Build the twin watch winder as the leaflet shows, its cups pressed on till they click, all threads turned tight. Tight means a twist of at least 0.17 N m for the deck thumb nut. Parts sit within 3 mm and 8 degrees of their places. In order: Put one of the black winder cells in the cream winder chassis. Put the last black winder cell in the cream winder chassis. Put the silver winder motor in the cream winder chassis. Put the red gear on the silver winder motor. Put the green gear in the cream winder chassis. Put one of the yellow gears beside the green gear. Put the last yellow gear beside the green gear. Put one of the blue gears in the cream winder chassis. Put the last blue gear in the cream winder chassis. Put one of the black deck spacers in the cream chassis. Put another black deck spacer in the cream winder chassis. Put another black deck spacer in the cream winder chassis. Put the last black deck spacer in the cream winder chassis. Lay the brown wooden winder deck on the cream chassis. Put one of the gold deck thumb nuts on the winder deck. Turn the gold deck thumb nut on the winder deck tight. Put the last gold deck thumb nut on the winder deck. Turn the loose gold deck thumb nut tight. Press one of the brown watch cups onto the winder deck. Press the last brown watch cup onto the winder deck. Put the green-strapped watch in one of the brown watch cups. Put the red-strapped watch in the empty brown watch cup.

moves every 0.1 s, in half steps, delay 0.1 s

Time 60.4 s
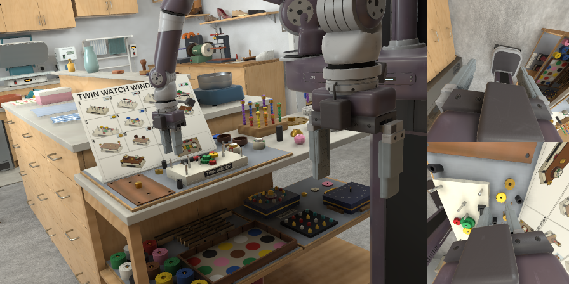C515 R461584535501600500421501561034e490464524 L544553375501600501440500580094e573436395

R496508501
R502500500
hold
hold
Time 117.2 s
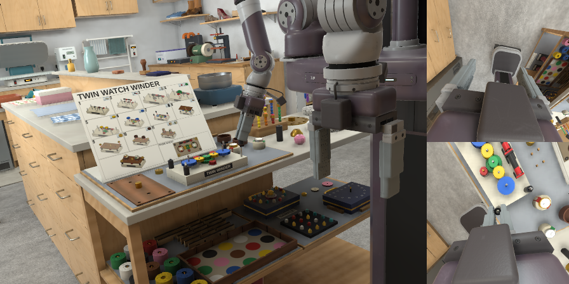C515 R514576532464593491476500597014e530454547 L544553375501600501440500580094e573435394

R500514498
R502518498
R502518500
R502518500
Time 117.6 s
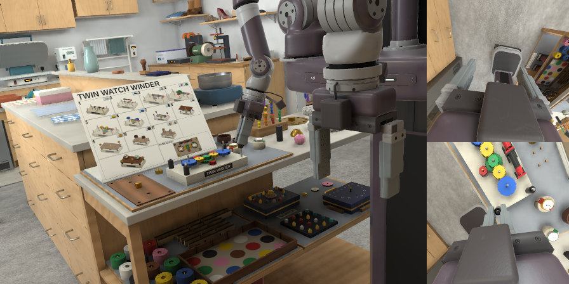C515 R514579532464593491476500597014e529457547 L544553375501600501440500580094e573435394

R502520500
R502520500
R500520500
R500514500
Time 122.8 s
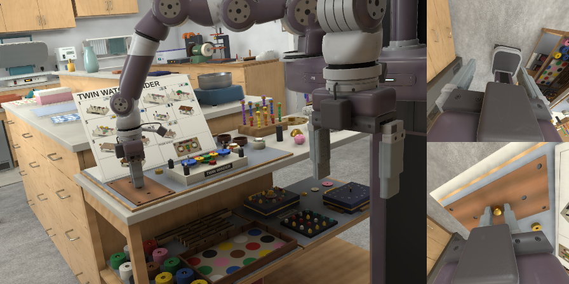C515 R439595505500600500465500594028e479480503 L544553375501600501440500580094e573435394

hold
hold
R502498498502502502472
hold
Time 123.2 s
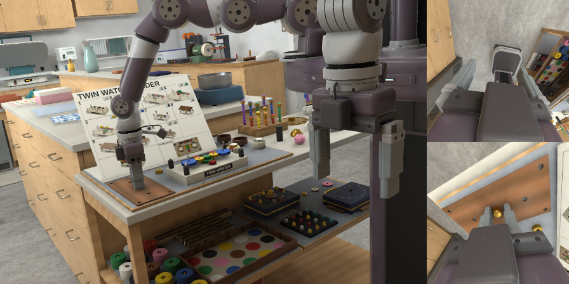C515 R439595505500600500466500594028e479480503 L544553375501600501440500580094e573435394

R502496500500500500500
R502496500
hold
hold
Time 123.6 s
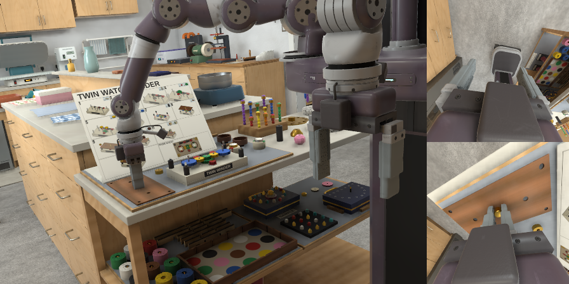C515 R439595505500600500466500594016e479480503 L544553375501600501440500580094e573435394

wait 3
R504496499
hold
hold
R502496500
R502494500
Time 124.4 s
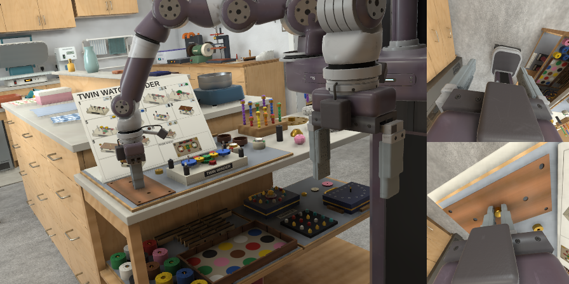C515 R439595504500600500466500594016e479480503 L544553375501600501440500580094e573435394

R502484500
R502472500500502500500
R506452501500518500500
R515438506500538500500
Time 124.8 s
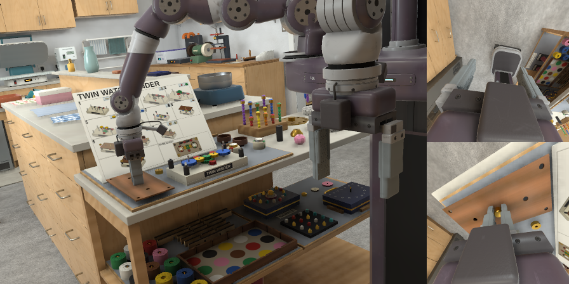C515 R439591505500600500468500595016e479477503 L544553375501600501440500580094e573435394

R534430517500554500500
R555428526500564500500
R572442535498568500500
R583458542498570498500
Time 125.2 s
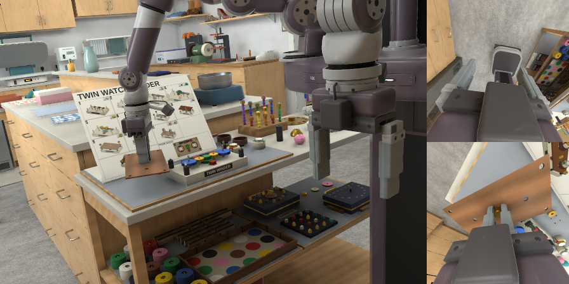C515 R447577509499600500510500599016e484461505 L544553375501600501440500580094e573435394

R586474547500570498500
R588486547500570498500
R590494547500570498500
R588500545500568498500
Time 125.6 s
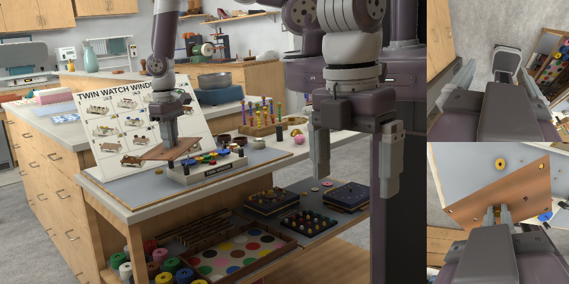C515 R466572519499600500560501580016e490450513 L544553375501600501440500580094e573435394

R585506543500566500500
R575510539500558500500
R558512531500546500500
R540512520500532500500
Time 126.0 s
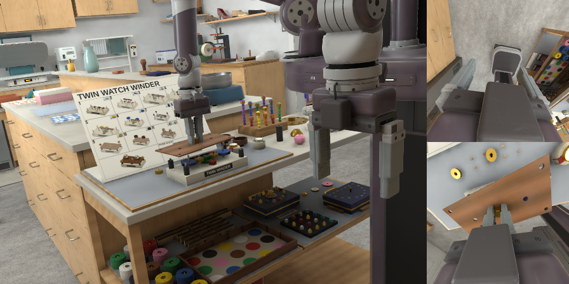C515 R484574529499600500591501541016e495448524 L544553375501600501440500580094e573435394

R521506509500516498500
R510500503
hold
hold
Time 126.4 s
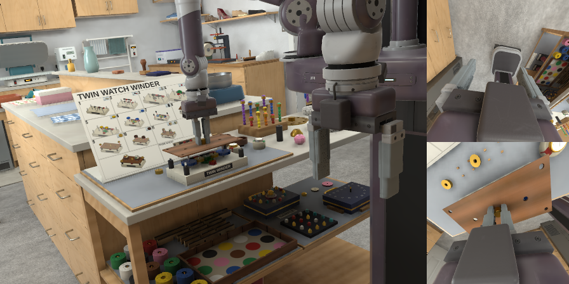C515 R486575530500600500594500535016e496449526 L544553375501600501440500580094e573435394

R508500489
R513502480502500500500
R512504486
R507506495
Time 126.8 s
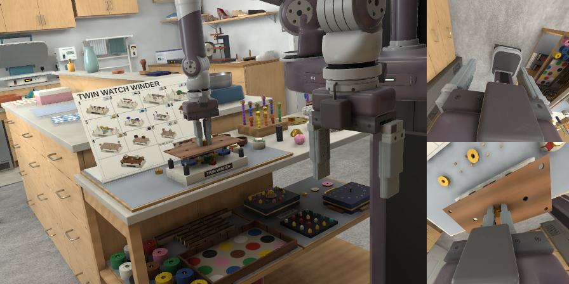C515 R488576527500600500594500535016e495449524 L544553375501600501440500580094e573435394

R502508498
R502508500
R502506500
R502504500
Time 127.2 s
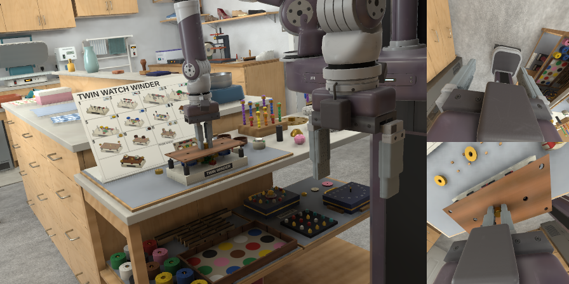C515 R488578527500600501594500535016e494451525 L544553375501600501440500580094e573435394

R502502500
R502500500
hold
hold
R502508498
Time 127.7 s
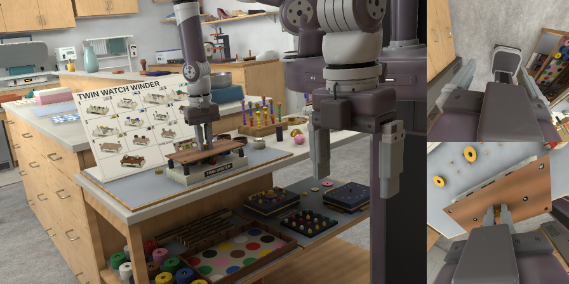C515 R488579527500600501594500535016e493452525 L544553375501600501440500580094e573435394

R502516498
R502512500
R502504500
R504500501
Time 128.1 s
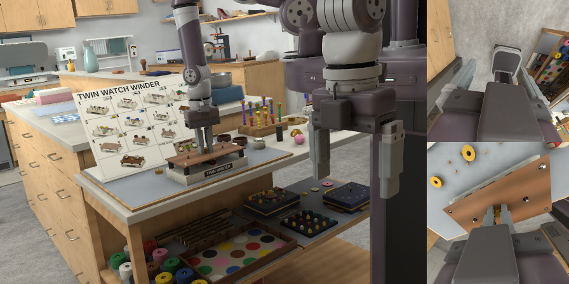C515 R488582527500600501594500535016e492455525 L544553375501600501440500580094e573435394

hold
hold
hold
R502500500500500500510
R502500500500500500507
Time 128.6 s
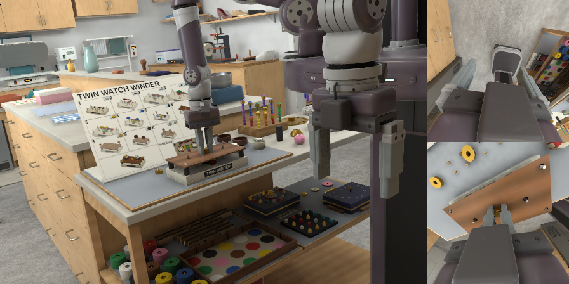C515 R488582527500600501594500535016e492455525 L544553375501600501440500580094e573435394

hold
hold
R502492498
R502480498
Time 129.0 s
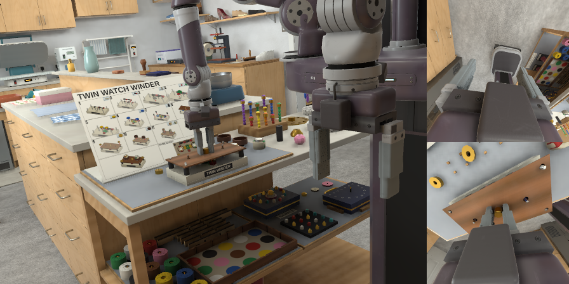C515 R488582527500600501594499535023e492455525 L544553375501600501440500580094e573435394

R498474502500498502500
R490476503500492502500
R482478499498488502500
R478478501500484500512
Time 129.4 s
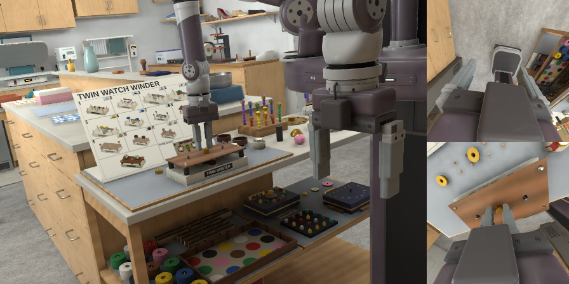C515 R486578528499600501592501538023e494450524 L544553375501600501440500580094e573435394

R458486508500476498500
R438494511500466498500
R430502512500462500500
R426506511500460502500
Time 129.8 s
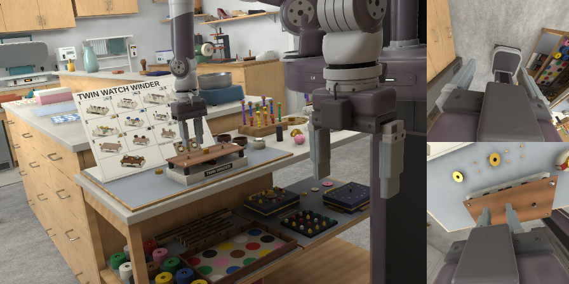C515 R477576529500600500584500554035e493450523 L544553375501600501440500580094e573435394

R428510512500460502500
R430516510500460500500
R434526511500460500500
R440534509500462502500
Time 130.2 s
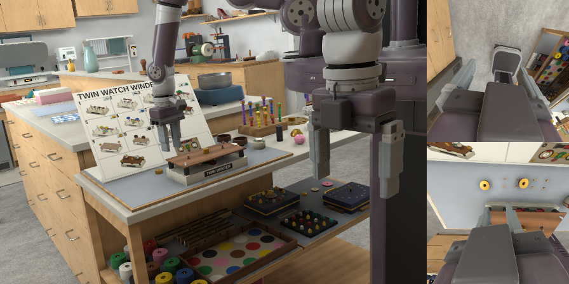C515 R458579532501600500561500579035e487461522 L544553375501600501440500580094e573435394

R457536506502468502500
R477532503502476502500
R494520501
R502506500500496502500
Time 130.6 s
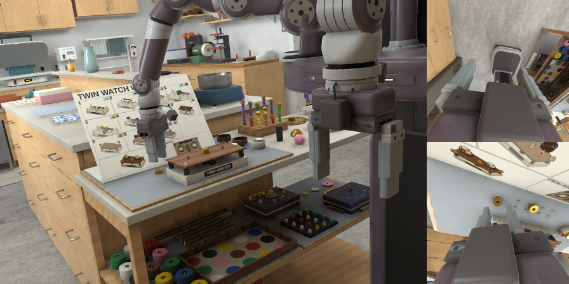C515 R450586533501600500543499590035e484469522 L544553375501600501440500580094e573435394

R502498500
hold
R502498500
R502504500
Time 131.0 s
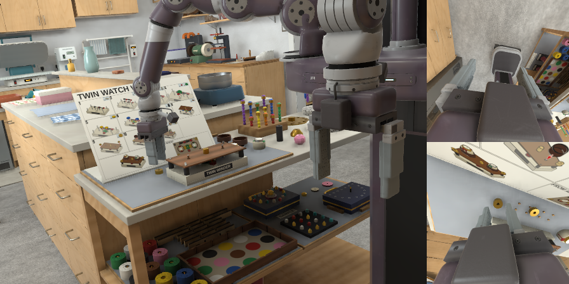C515 R450588533500600500541500591035e484470522 L544553375501600501440500580094e573435394

R500512502
R500520502
R502524500
R502524500
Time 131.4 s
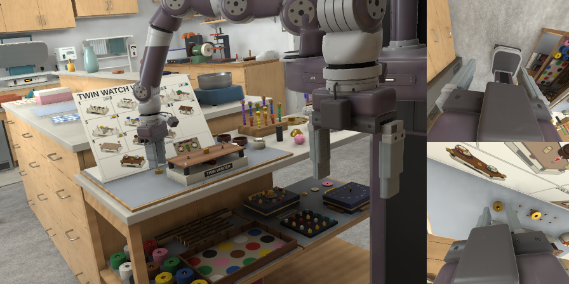C515 R449591534500600500541500591035e484473523 L544553375501600501440500580094e573435394

R504522499
R502514498
R502506498
hold
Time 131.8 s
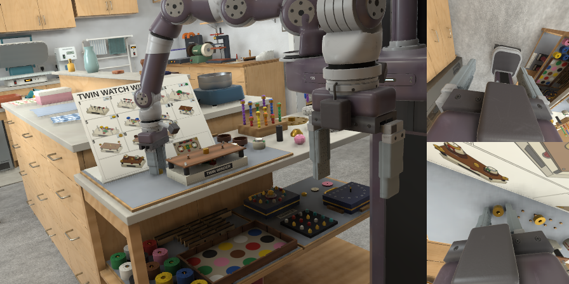C515 R449596533500600500541500591035e483477523 L544553375501600501440500580094e573435394

R502498500
R502498500500500500465
hold
hold
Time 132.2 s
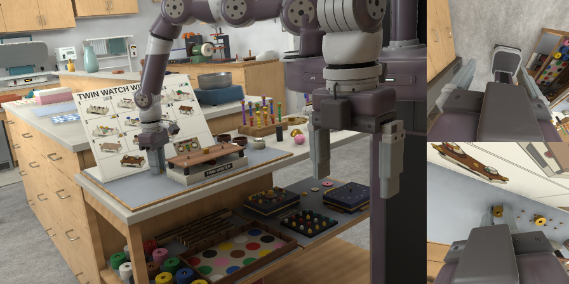C515 R449596533500600500541500591024e483478523 L544553375501600501440500580094e573435394

hold
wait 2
R502486500
R504472501500498500500
R510456501500480500500
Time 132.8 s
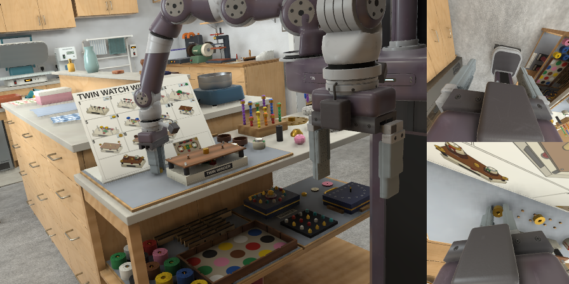C515 R449593534500600500541500591023e483475523 L544553375501600501440500580094e573435394

R518446505500458500500
R537444509500442500500
R554448516500432500500
R566458522500428500500
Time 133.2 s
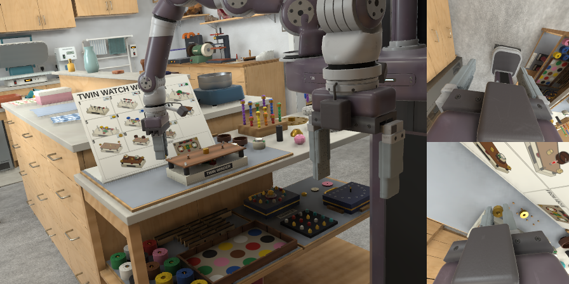C515 R456582536499600500501500600023e488462525 L544553375501600501440500580094e573435394

R571468524500424498500
R575476525502424498500
R577484523502426498500
R579488524500426498500
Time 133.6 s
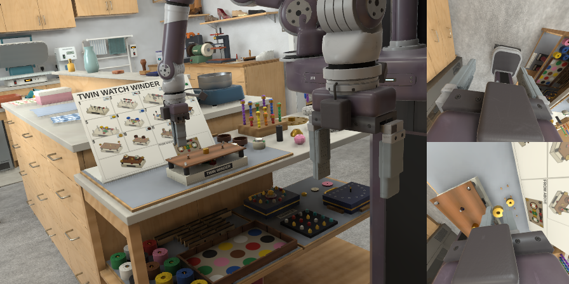C515 R470577540499600500453499588023e493455529 L544553375501600501440500580094e573435394

R579490526500426498500
R579494526502426500500
R577498525502426500500
R575500523500430498500
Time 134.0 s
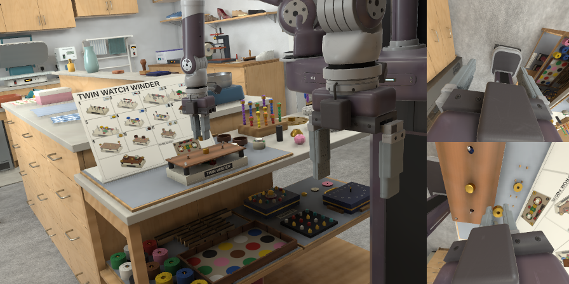C515 R489576546499600500410499543023e502450538 L544553375501600501440500580094e573435394

R570502522500434498500
R554506518500448500500
R537508511500464500500
R519502507500480500500
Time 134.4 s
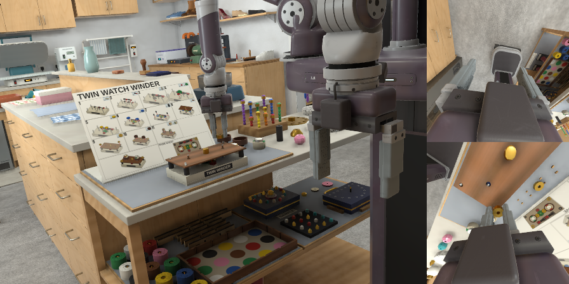C515 R501577550500600500400500504023e507450545 L544553375501600501440500580094e573435394

R506498503
hold
hold
hold
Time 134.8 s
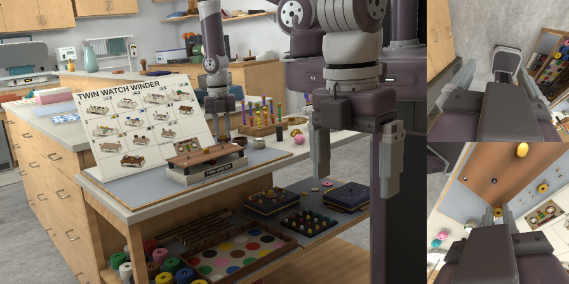C515 R501577550500600500400500501023e508450545 L544553375501600501440500580094e573435394

hold
R502498500
hold
R502498500
hold
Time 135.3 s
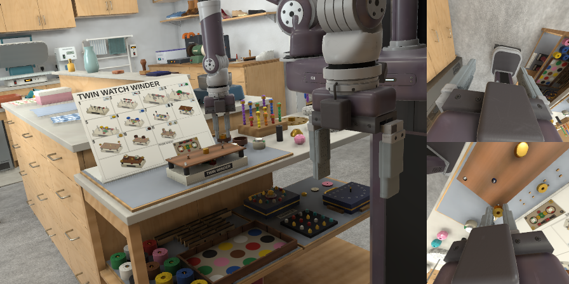C515 R501578550500600500400500501023e508450545 L544553375501600501440500580094e573435394

hold
R503502496
R503504494
R501508494
R502512498
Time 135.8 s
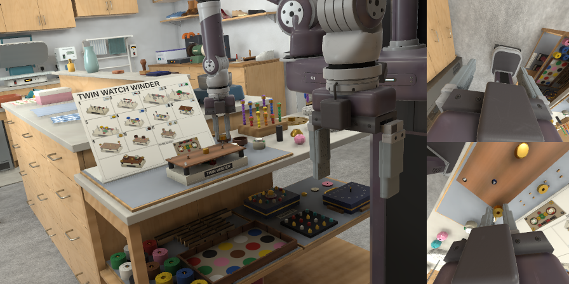C515 R501578550500600500400500501023e508451545 L544553375501600501440500580094e573435394

R502510500
R502506500
R502504498
R502502498
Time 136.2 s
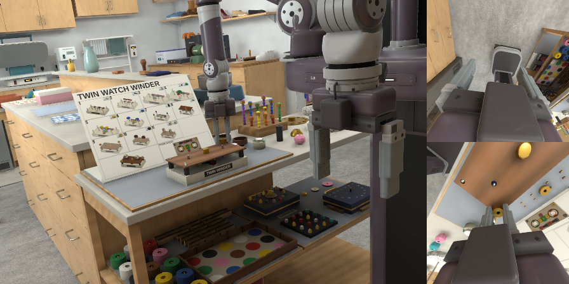C515 R501581550500600500400500501023e507454545 L544553375501600501440500580094e573435394

hold
hold
R502502500500500500509
hold
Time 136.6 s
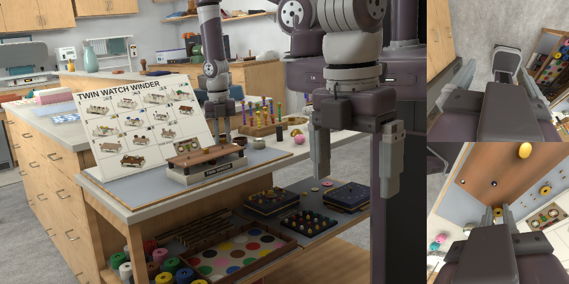C515 R501581550500600500400500501023e507454545 L544553375501600501440500580094e573435394

R502500498500508500500
R502500498500544500500
R502500498500582502500
R502500498500602502500
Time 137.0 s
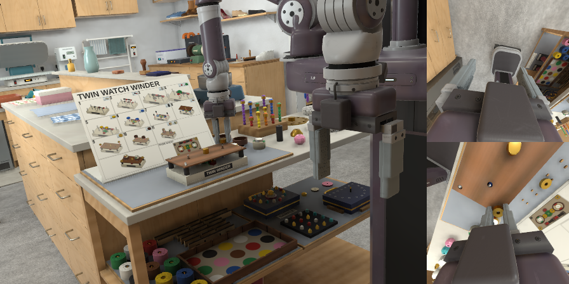C515 R501581550500600501406500533024e507454545 L544553375501600501440500580094e573435394

R502500498498604500500e495502505 Le502500500
R502500498498604500500
R502500498498606502500
R504500499500604502500
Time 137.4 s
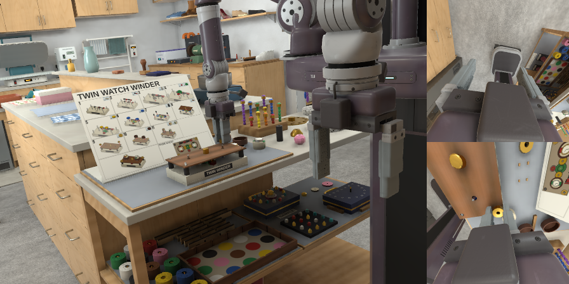C515 R501581550500600501449500586024e506454545 L544553375501600501440500580094e573435394

R504500499500604502500
R505500497498606502500
R505498497498604500500
R505498497498604500500e491500505
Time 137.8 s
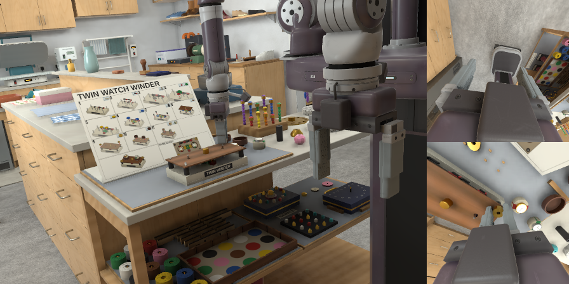C515 R501581550500600501536499593024e509454543 L544553375501600501440500580094e573435394

R505498497498604500500e500502500
R503498494498602502500e502502498
R503498494498604502500e502502500
R503498494498604502500e500502502
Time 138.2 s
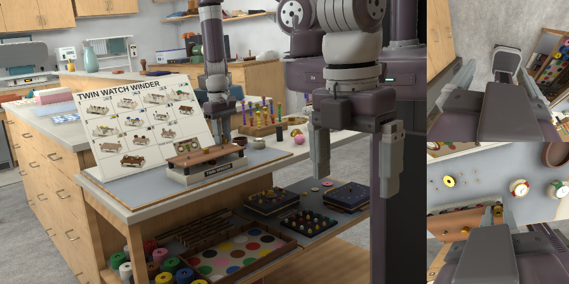C515 R502581550500600501592500540024e509454543 L544553375501600501440500580094e573436395

R503498494498604500500e500502500
R503498494498602500500e500502500
R503498494498602502500e500502502
R501498496498604502500e502502500
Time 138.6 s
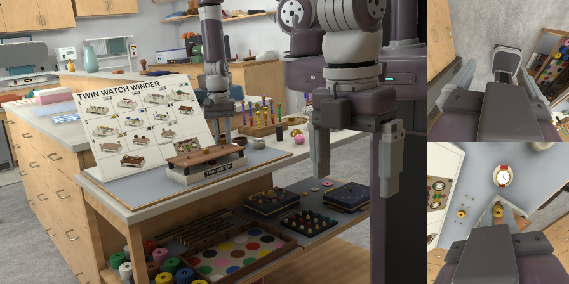C515 R502581550500600501596500472024e508454544 L544553375501600501440500580094e573436394

R501498496498602502500e500502500
R501498496500602502500e498502502
R501498496500604500500e500502498
R501498496498604502500e500502500
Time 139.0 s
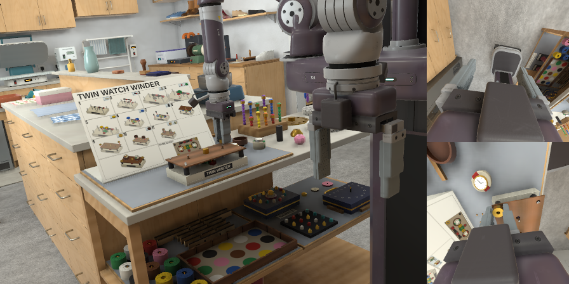C515 R502581550501600501547500412024e509454544 L544553375501600501440500580094e573436394

R501498496498602502500e500502500
R501498496500604502500e498500500
R501498496500598500500e500502500
R501498496500560500500e500500500
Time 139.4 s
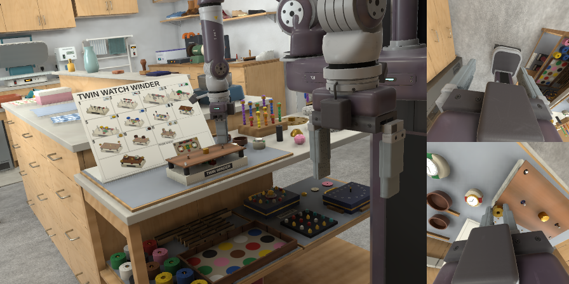C515 R502581550501600500462500407024e509454543 L544553375501600501440500580094e573436394

R501498496500520500500e474496525
Re474496525
Re474496525
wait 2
R501498496500500502512
hold
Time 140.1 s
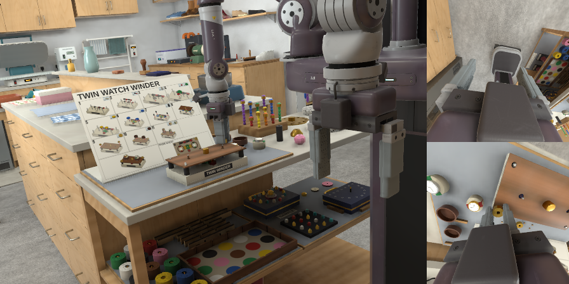C515 R502581550501600500455501411024e509454543 L544553375501600501440500580094e573436394

hold
hold
R502498500498492500500
R504498501500454500500
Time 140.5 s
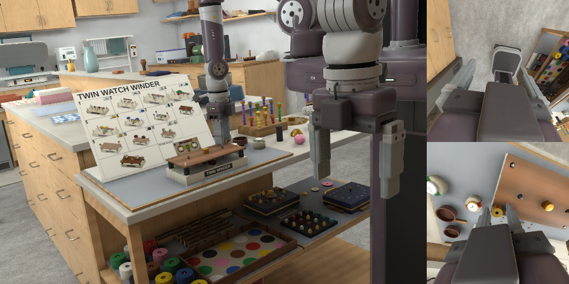C515 R502581549500600500455500411036e509454543 L544553375501600501440500580094e573436394

R504500501500414500500
R502498498500396500500
R502498498500392500500
R502498500502392500500
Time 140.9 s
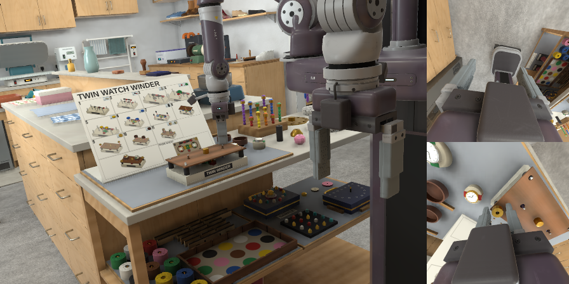C515 R502581549500600500507500400036e508454544 L544553375501600501440500580094e573436394

R504498499502394500500
R502496498500394500500
R502498498500392500500
R504500499500394500500
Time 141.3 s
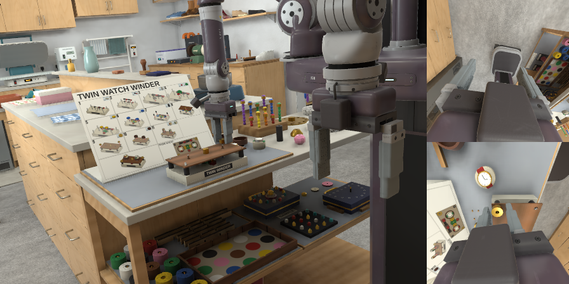C515 R502581550500600500584500446036e509454544 L544553375501600501440500580094e573436395

R502498500500394500500
R502498498500394500500
R504498499500394500500
R502498500500396500500
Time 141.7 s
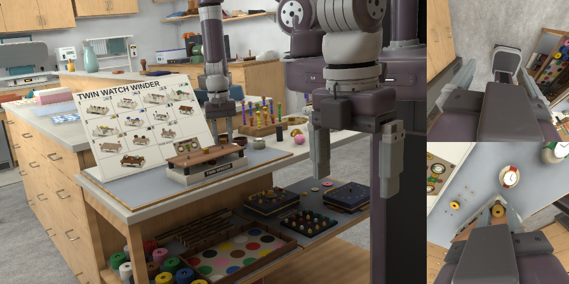C515 R502581550500600500599500516036e509454544 L544553375501600501440500580094e573436395

R504498499500394500500
R502498498500394500500
R502498498502394500500
R502498498502392500500
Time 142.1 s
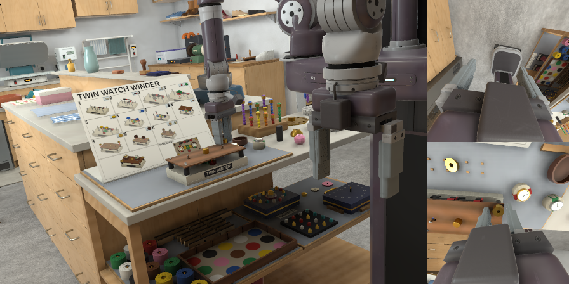C515 R502581550500600499556500583036e508454544 L544553375501600501440500580094e573436395

R502498498500394500500
R504498499500394500500
R504498501500396500500
R504498501500396500500
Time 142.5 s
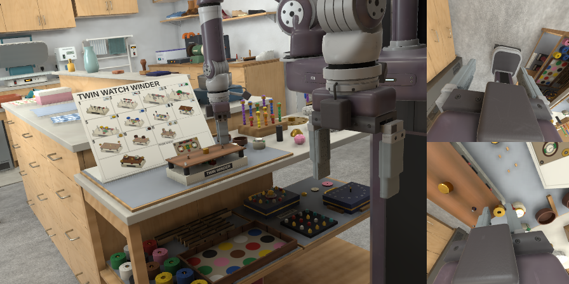C515 R502581549500600500477500597036e508454544 L544553375501600501440500580094e573436395

R502498500500394500500
R502498500500392500500
R502498500500394500500
R502498500500396500500
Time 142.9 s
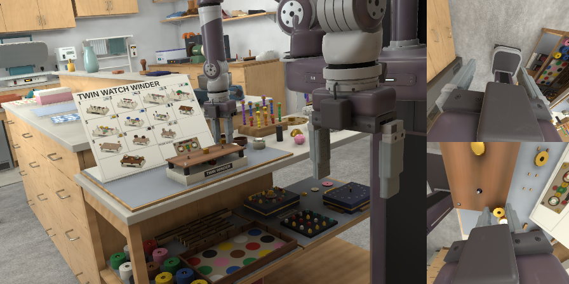C515 R502581550501600500408501540036e508454544 L544553375501600501440500580094e573436395

R502498500500396500500
R502498500500394500500
R502498498500402500500
R502498498500438502500
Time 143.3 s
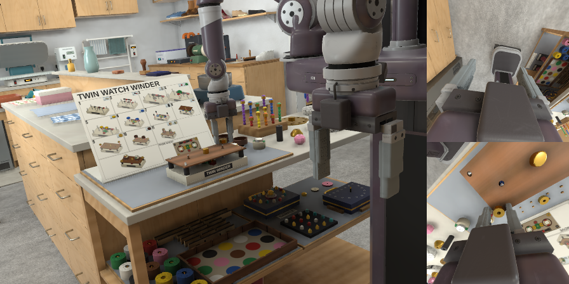C515 R502582550501600500405501470036e508454544 L544553375501600501440500580094e573436395

R502498500500480502500
R502496500
hold
hold
